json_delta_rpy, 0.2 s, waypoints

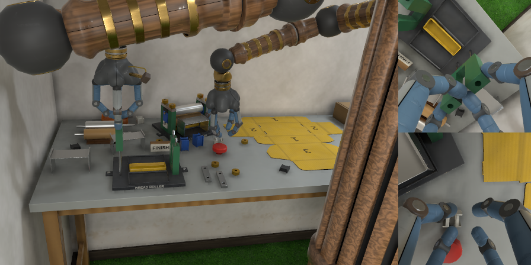R 592 93 61, 10 -17 -98, -85 -53 0, 40, tips 0 -30 179, 29 0 179, 0 30 178, -29 0 178. L 471 508 197, 0 0 -100, -99 17 0, 81, tips 0 48 179, 9 0 164, 0 -52 179, -9 0 164. Base. Camera -489 649 594, 84 -35 -41, -36 -93 6

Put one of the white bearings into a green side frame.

{"right": {"position": {"x": -0.1, "y": 0.2, "z": -0.2}, "thumb": {"thumb_x": 0.0, "thumb_y": 0.0, "thumb_z": 0.3}, "index": {"index_x": 0.4, "index_y": 0.0, "index_z": 0.2}, "middle": {"middle_x": 0.0, "middle_y": 0.2, "middle_z": 0.5}, "ring": {"ring_x": -0.1, "ring_y": 0.0, "ring_z": 0.5}}, "left": {"position": {"x": -0.1, "y": -0.1, "z": -33.3}, "grip": 0.34, "thumb": {"thumb_x": 0.0, "thumb_y": -33.7, "thumb_z": -14.8}, "index": {"index_x": -1.1, "index_y": 0.0, "index_z": -0.6}, "middle": {"middle_x": 0.0, "middle_y": 48.0, "middle_z": -22.0}, "ring": {"ring_x": 1.1, "ring_y": 0.0, "ring_z": -0.6}}, "base": {"forward": 0.1, "left": 0.0, "turn_left": 0.0}}
